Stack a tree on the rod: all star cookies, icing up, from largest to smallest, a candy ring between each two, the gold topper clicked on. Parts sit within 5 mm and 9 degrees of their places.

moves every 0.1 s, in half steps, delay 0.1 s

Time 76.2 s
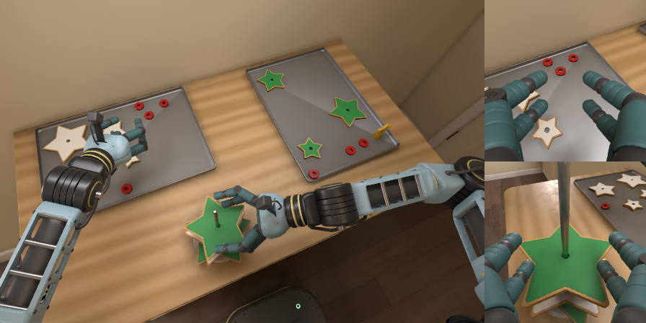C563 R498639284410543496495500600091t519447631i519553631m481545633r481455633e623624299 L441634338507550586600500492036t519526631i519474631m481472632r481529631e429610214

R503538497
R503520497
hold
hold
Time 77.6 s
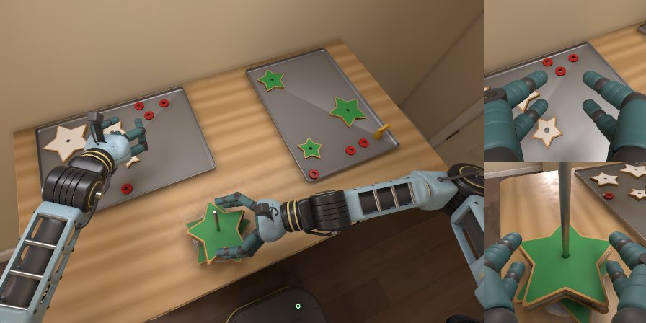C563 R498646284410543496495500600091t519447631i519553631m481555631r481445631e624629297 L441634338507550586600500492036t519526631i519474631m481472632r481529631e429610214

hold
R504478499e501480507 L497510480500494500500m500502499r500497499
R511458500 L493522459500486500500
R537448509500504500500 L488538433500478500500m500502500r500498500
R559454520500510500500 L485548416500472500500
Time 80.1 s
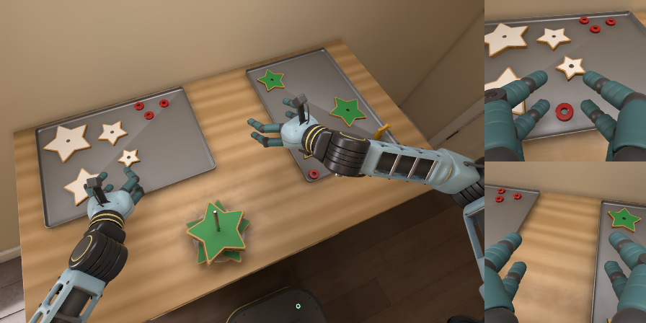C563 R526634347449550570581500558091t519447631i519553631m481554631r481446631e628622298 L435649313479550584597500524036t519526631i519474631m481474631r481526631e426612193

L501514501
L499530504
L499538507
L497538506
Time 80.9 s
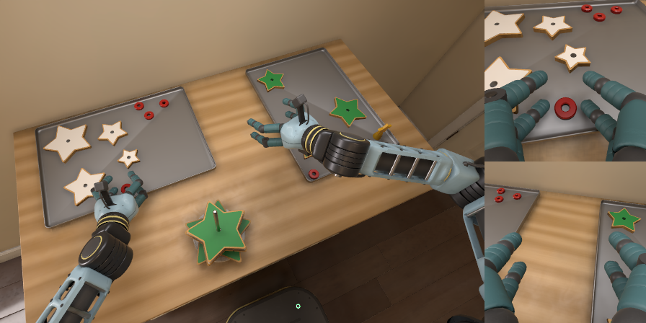C563 R526634347449550571581500558091t519447631i519553631m481554631r481446631e628622298 L434658314479550584597500524036t519526631i519474631m481474631r481526631e427616195

hold
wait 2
Lm500505500r500495500
Lm500503501r500497501
Lm500503501r500497501
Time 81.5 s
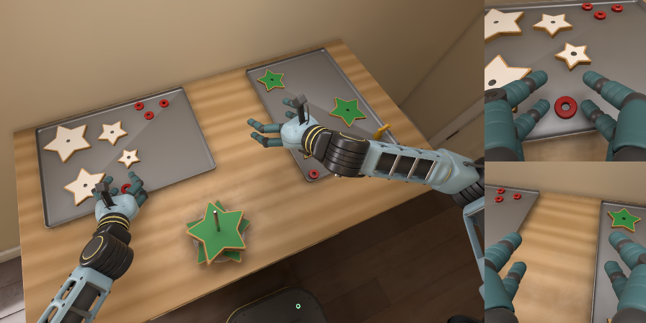C563 R526634347449550571581500558091t519447631i519553631m481554631r481446631e628622298 L434659314479550584597500524036t519526631i519474631m481475631r481525631e427616195

Lm500503501r500497501
Lm500504501r500496501
Lm500504500r500496500
Lm500504500r500495500
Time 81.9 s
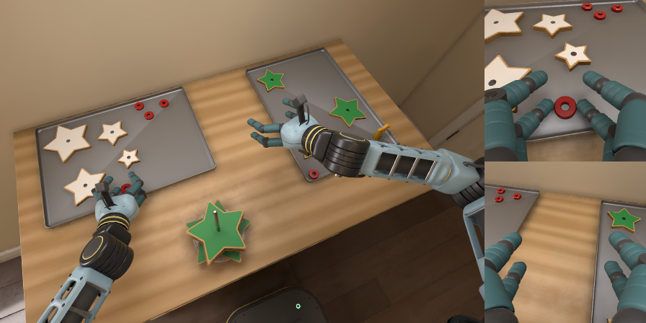C563 R526634347449550571581500558091t519447631i519553631m481554631r481446631e628622298 L434659314479550584597500524036t519526631i519474631m481479633r481521633e427616195

Lm500505500r500495500
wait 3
L501478499
L504454496500502500500
L511432492500508500500
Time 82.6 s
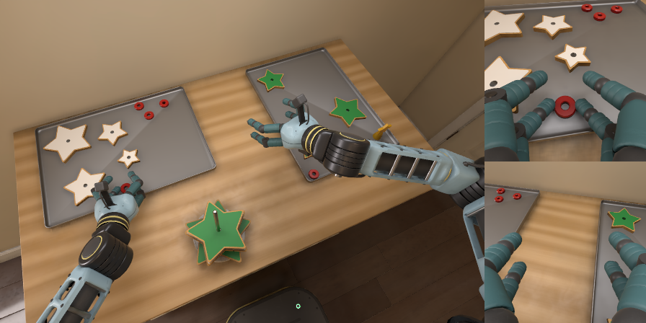C563 R526634347449550571581500558091t519447631i519553631m481554631r481446631e628622298 L434657314479550584597500524036t519526631i519474631m481481634r481520633e427616195

L523424486500514500500
L536428479500526500500
L548438472501536501500
L555446468501542501500
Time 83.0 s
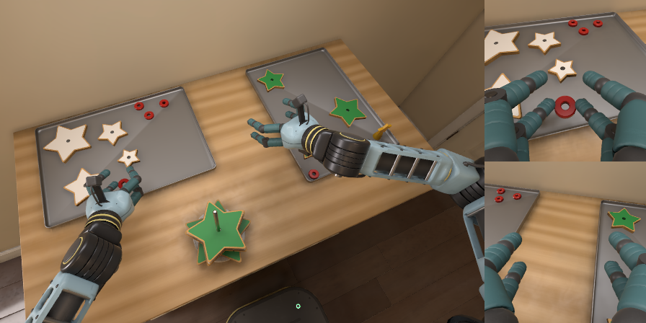C563 R526634347449550571581500558091t519447631i519553631m481554631r481446631e628622298 L439645311488550586599500513036t519526631i519474631m481481634r481520633e426611191

L557450466500544500500
L557450466500544500500
L558452465501546499500
L558452465501546499500
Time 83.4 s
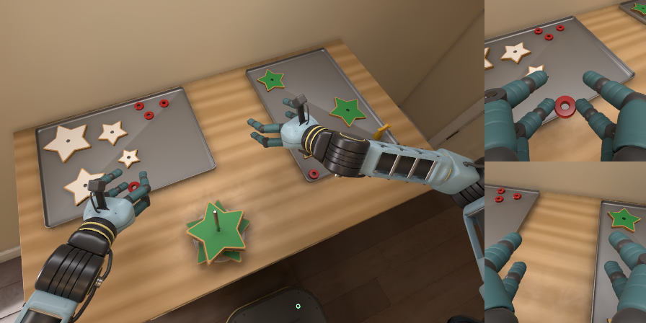C563 R526634347449550571581500558091t519447631i519553631m481554631r481446631e628622298 L449636306511550586599501487036t519526631i519474631m481481634r481520633e427607184

L558450465500546500500
L560450467500546500500
L560450467500546500500
L561452465501546499500
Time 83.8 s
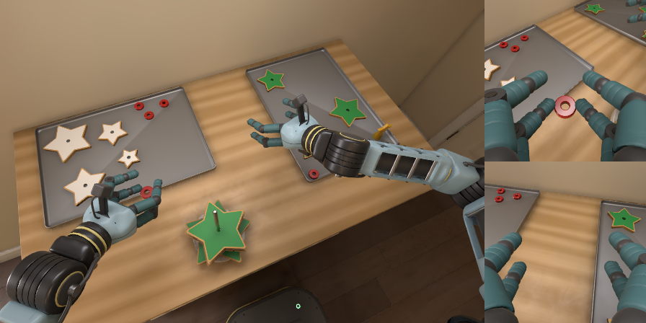C563 R526634347449550571581500558091t519447631i519553631m481554631r481446631e628622298 L459627300533550580592501461036t519526631i519474631m481481634r481520633e427605181

L561452465500546497500
L561452465499546499500
L561450468500546500500
L560452467500546500500
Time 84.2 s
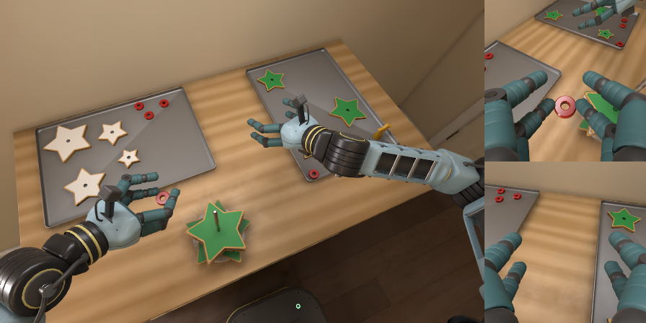C563 R526634347449550571581500558091t519447631i519553631m481554631r481446631e628622298 L470619293554550568578500437036t519526631i519474631m481481634r481520633e427604181

L560452467500546500500
L560452467499546499500
L557454469499544499500
Re500502500 L547462473500536500500e498494538
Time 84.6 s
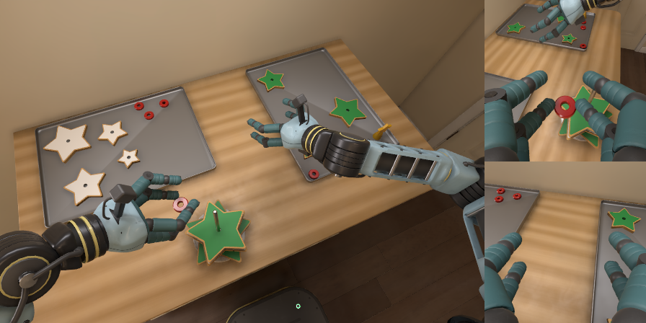C563 R526634347450550571581500558091t519447631i519553631m481554631r481446631e628622298 L481611287570550550558500419036t519526631i519474631m481481634r481520633e426604187

L536472479500526500500
L523484486500516500500
hold
R501498499
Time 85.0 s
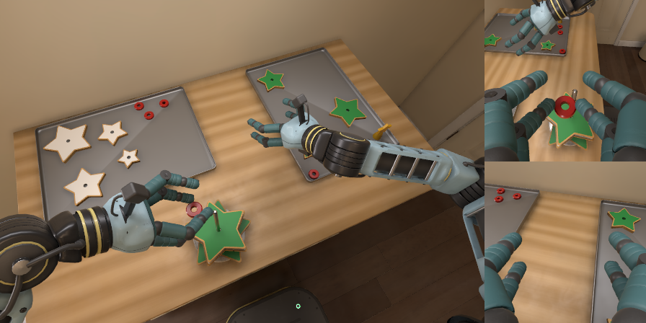C563 R526634347449550571581500558091t519447631i519553631m481554631r481446631e628622298 L487606284577550539545500411036t519526631i519474631m481481634r481520633e426603192

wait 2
L501498499
L504498499
L524500499
L544500499
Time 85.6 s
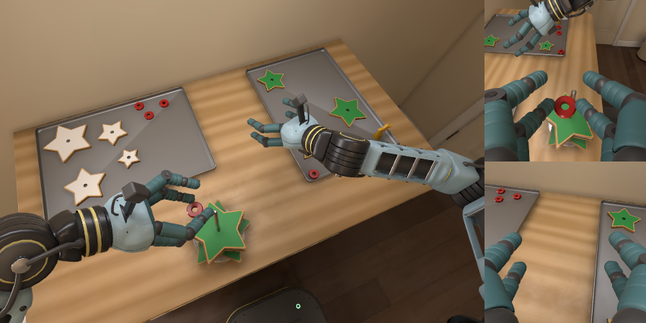C563 R526634347449550571581500558091t519447631i519553631m481554631r481446631e628622298 L487606284577550539545500411036t519526631i519474631m481481634r481520633e426603192

L548502498
L538504499
L523510497
L510514499
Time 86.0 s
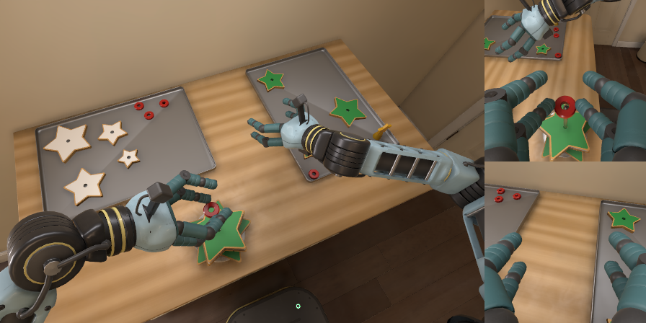C563 R526634347449550571581500558091t519447631i519553631m481554631r481446631e628622298 L494607284577550539545500411036t519526631i519474631m481481634r481520633e426603195

L504516499
L501520499
L501536499
L501556499
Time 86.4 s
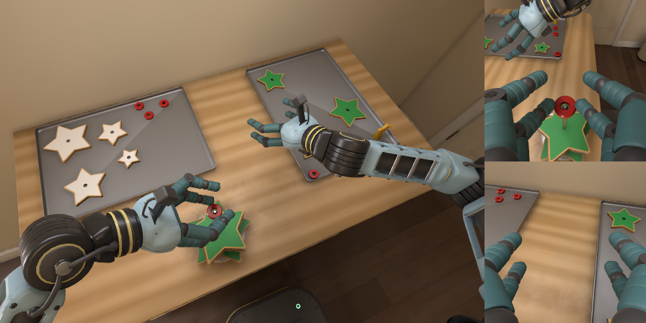C563 R526634347449550571581500558091t519447631i519553631m481554631r481446631e628622298 L495610284577550539545500411036t519526631i519474631m481481634r481520633e426604195

L501576499
L501590499
L503596497
L501596496
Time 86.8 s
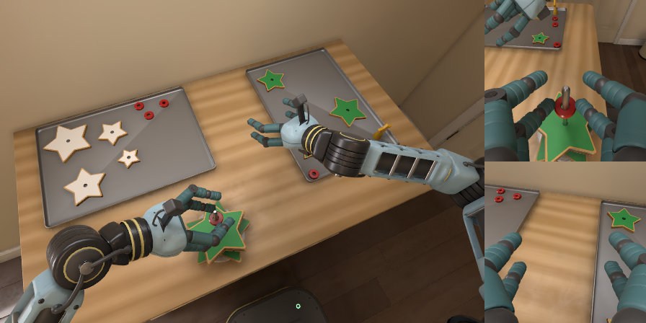C563 R526634347449550571581500558091t519447631i519553631m481554631r481446631e628622298 L495624284578550539545500410036t519526631i519474631m481481634r481520633e426607192

L500590497
L500580497
L501558499
L501538499
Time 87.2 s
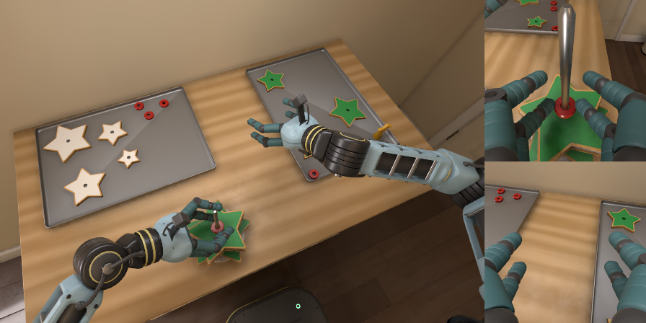C563 R526634347449550571581500558091t519447631i519553631m481554631r481446631e628622298 L495640284578550539544500410036t519526631i519474631m481481634r481520633e426610191

L501518499
hold
L501500499
hold
hold
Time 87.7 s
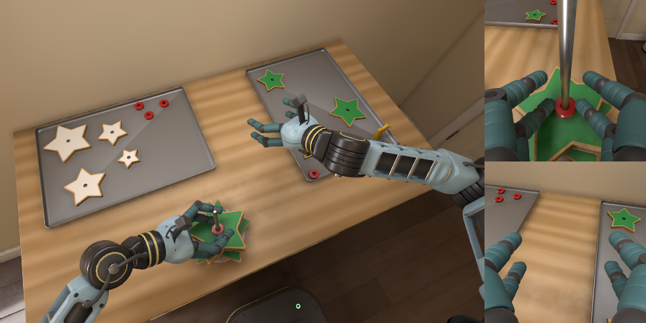C563 R526634347449550571581500558091t519447631i519553631m481554631r481446631e628622298 L495643284577550539545500410036t519526631i519474631m481481634r481520633e426612191

Lm500495500r500505500
hold
hold
Lm500497499r500504499
Lm500497499r500503499
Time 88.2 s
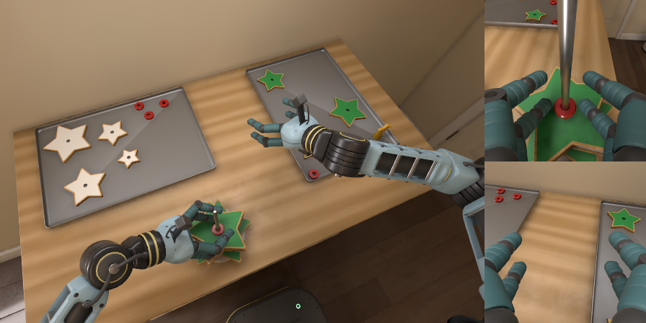C563 R526634347449550571581500558091t519447631i519553631m481554631r481446631e628622298 L495643284577550539545500410036t519526631i519474631m481476634r481524634e426612191

Lm500497499r500503499
Lm500497499r500503499
Lm500497499
Lm500498499r500501499
Lm500499499
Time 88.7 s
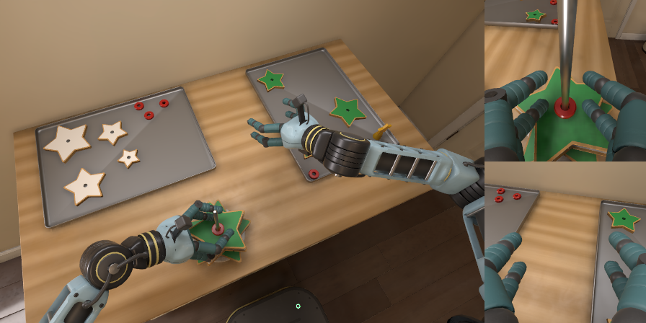C563 R526634347449550571581500558091t519447631i519553631m481554631r481446631e628622298 L495643284577550539545500410036t519526631i519474631m481472632r481528632e426612191

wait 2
L486486489t500513500i500488500m500490499r500510499
L468472481t500524500i500476500m500478500r500522500
L437466478500494500500t500522500
L415470482500488500500
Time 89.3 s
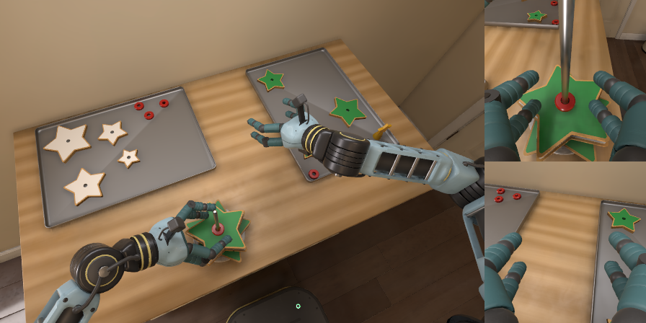C563 R526634347449550571581500558091t519447631i519553631m481554631r481446631e628622298 L491641282577550539545500411066t519542631i519460632m481460632r481540632e426610189

L409482505500474500500
L415496530500464500500
L422506549500458500500
L425510555500456500500
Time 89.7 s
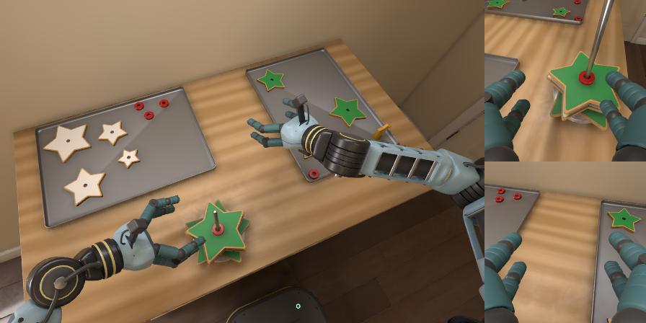C563 R526634347449550571581500558091t519447631i519553631m481554631r481446631e628622298 L475638285570550551559500419083t519550631i519450631m481450631r481549632e427607181

L426512556501454501500
L425510555501454501500
L425510555501454501500
L425510555500452500500
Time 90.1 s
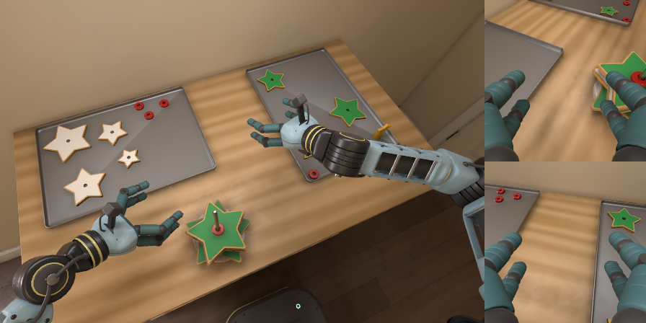C563 R526634347449550571581500558091t519447631i519553631m481554631r481446631e628622298 L461640295554550568578500438084t519550631i519450631m481450631r481550632e427607181

L426510556500452500500
L427508557501452501500e496504527
L425508557501454501500e494500531
L426508556501454501500e497504537
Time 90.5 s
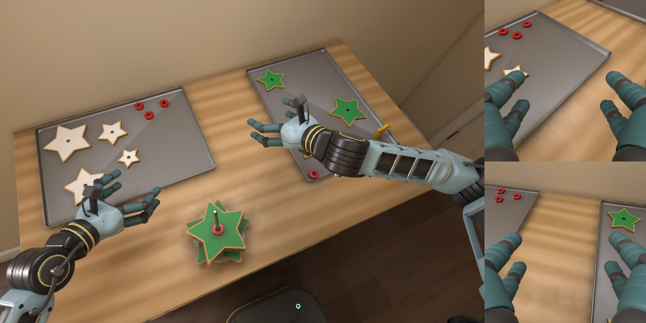C563 R526634347450550571581500558091t519447631i519553631m481554631r481446631e628622298 L447642305533550580593500462084t519550631i519450631m481450631r481550632e427608184

L426510556501454501500e497508542
L426510556501452501500
L427508557501452501500
L427508557501452501500
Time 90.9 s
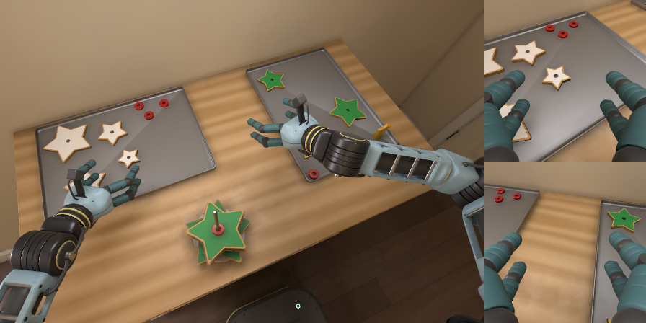C563 R526634347450550571581500558091t519447631i519553631m481554631r481446631e628622298 L432644316509550586599500489084t519550631i519450631m481450631r481550632e426609191

L426508559501454501500
L425508557501454501500
L425508557500452500500
L426508556500452500500
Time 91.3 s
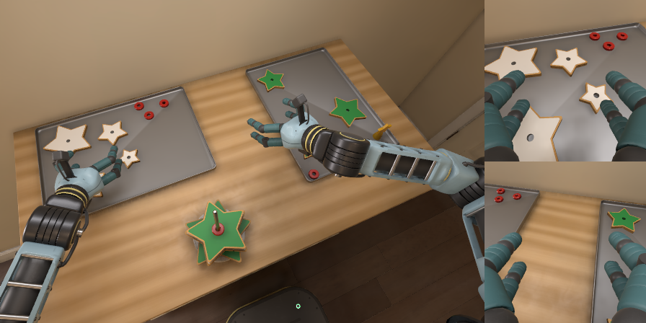C563 R526634347450550571581500558091t519447631i519553631m481554631r481446631e628622298 L418646326485550585599500517084t519550631i519450631m481450631r481550632e427612201

L427510557501452501500
L427508557500452503500
L427508557500454503500
L432506556501456501500
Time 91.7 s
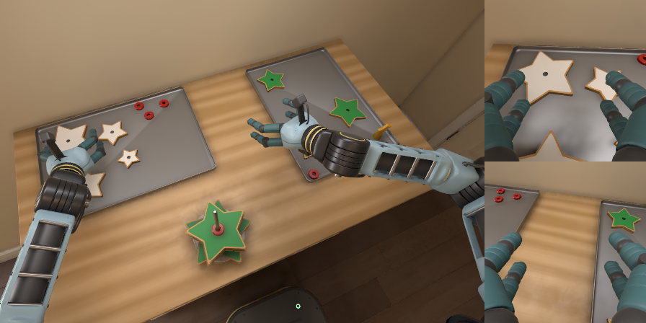C563 R526634347450550571581500558091t519447631i519553631m481554631r481446631e628622298 L404648336462551577590500544084t519550631i519450631m481450631r481550632e430615215

L444506546501462501500
L460504534501470501500
L479500518500482503500
L491498508
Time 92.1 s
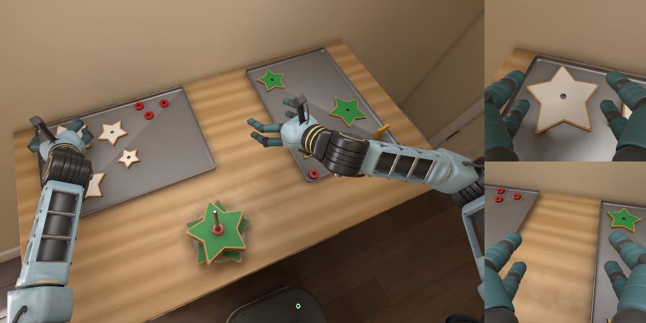C563 R526634347450550571581500558091t519447631i519553631m481554631r481446631e628622298 L393649344446551568578500562084t519550631i519450631m481450631r481550632e437617230

hold
hold
hold
L500514500
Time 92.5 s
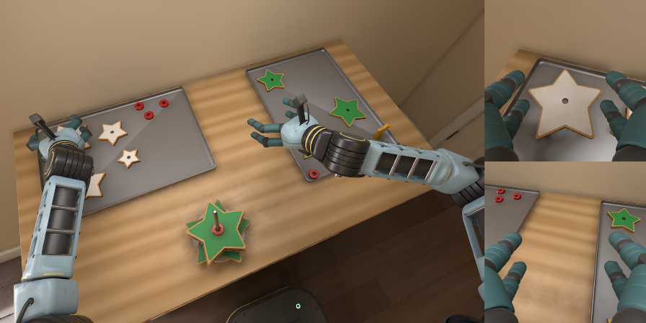C563 R526634347449550571581500558091t519447631i519553631m481554631r481446631e628622298 L392649344445550566577501564084t519550631i519450631m481450631r481550632e439617233

L497528503
L494538503
L497536503
L500532500
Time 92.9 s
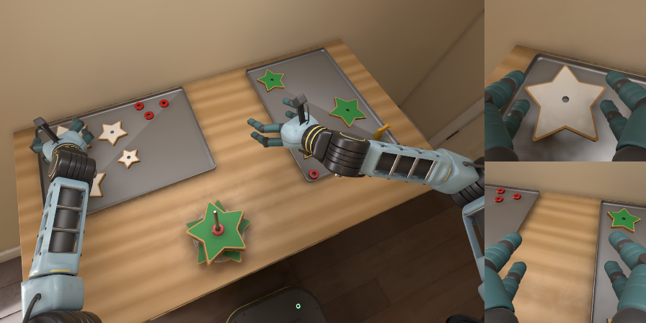C563 R526634347450550571581500558091t519447631i519553631m481554631r481446631e628622298 L391654345445550566577501564084t519550631i519450631m481450631r481550632e441618234

L501526499
hold
hold
L503500497
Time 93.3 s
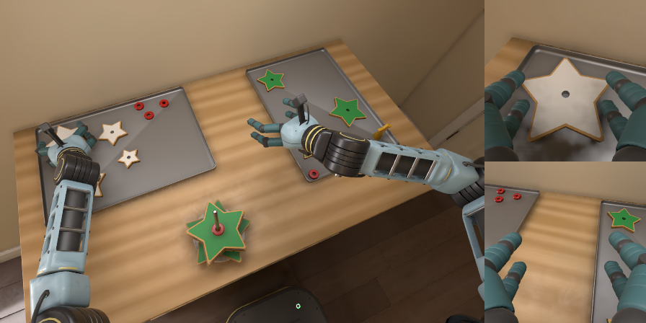C563 R526634347449550571581500558091t519447631i519553631m481554631r481446631e628622298 L391659346445550566577501564084t519550631i519450631m481450631r481550632e442620235

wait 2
Lm500508500
Lm500519500
Lm500516501r500499499
Lm500514501r500484500
